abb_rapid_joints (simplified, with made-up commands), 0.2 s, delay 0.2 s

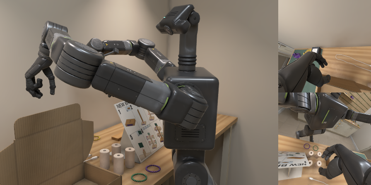R joints 131 56 -117 106 -34 89 104, 316 -224 328, -4 -11 -99, -56 82 -7, 31, tips 15 24 125, 24 70 125, 6 70 125, -10 40 66, -22 39 60. L joints 116 24 -91 85 -85 85 -113, 499 45 382, -22 -15 -96, -97 -4 23, 32, tips 15 -24 124, 23 -70 125, 6 -70 125, -10 -40 66, -22 -39 59. Torso joints 367. Base. Camera 97 1002 604, 6 -97 -22, -100 -7 1
T_ROB_R: MoveAbsJ [130.9,55.7,-116.7,106.4,-33.6,89.3,103.8], v10, fine, tool0;
T_ROB_R: g_MoveTo 31.3;
T_ROB_R: Set_thumb [14.9,23.6,124.7];
T_ROB_R: Set_index [24.2,70.0,125.4];
T_ROB_R: Set_middle [6.0,69.8,125.0];
T_ROB_R: Set_ring [-10.0,40.1,66.2];
T_ROB_R: Set_little [-21.7,39.5,59.6];
T_ROB_L: MoveAbsJ [116.5,24.0,-90.9,84.5,-85.5,85.4,-112.7], v10, fine, tool0;
T_ROB_L: g_MoveTo 31.5;
T_ROB_L: Set_thumb [14.8,-23.7,124.3];
T_ROB_L: Set_index [23.4,-70.1,125.2];
T_ROB_L: Set_middle [6.3,-70.2,124.9];
T_ROB_L: Set_ring [-9.6,-40.0,65.7];
T_ROB_L: Set_little [-21.7,-39.4,59.4];
Set_torso [367.0];
Set_base [0.0,0.0,0.0];

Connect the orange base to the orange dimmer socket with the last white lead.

T_ROB_R: MoveAbsJ [124.3,55.1,-117.9,104.8,-37.1,84.5,98.9], v300, fine, tool0;
T_ROB_R: g_MoveTo 31.4;
T_ROB_R: Set_thumb [15.0,23.7,124.7];
T_ROB_R: Set_index [24.2,70.6,125.7];
T_ROB_R: Set_middle [6.0,69.8,124.9];
T_ROB_R: Set_little [-21.9,39.7,59.0];
T_ROB_L: MoveAbsJ [116.5,23.9,-90.9,84.4,-85.5,85.4,-112.8], v10, fine, tool0;
T_ROB_L: g_MoveTo 31.3;
T_ROB_L: Set_thumb [14.8,-23.1,124.6];
T_ROB_L: Set_index [24.0,-70.5,125.2];
T_ROB_L: Set_middle [6.3,-70.3,124.8];
T_ROB_L: Set_ring [-9.6,-39.9,65.7];
T_ROB_L: Set_little [-21.4,-39.5,59.0];
Set_base [-0.1,-0.1,0.0];
